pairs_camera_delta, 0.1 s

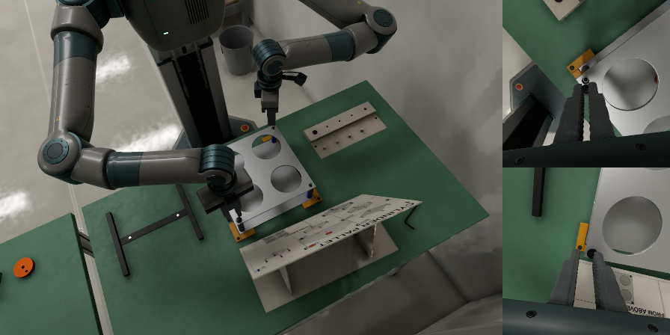R -50 128 940, 8 52 85, 87 -45 19, 20. L 65 -152 1090, 8 48 87, -5 88 -48, 8. Base. Camera 1013, -7 -48 -87

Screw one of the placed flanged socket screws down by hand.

R: position x=+11 y=+3 z=+8 rotation rx=+0.0 ry=-12.0 rz=-19.8 | L: position x=+0 y=+0 z=+0 grip=-8 | base forward=+0 left=+0 turn_left=+0.0
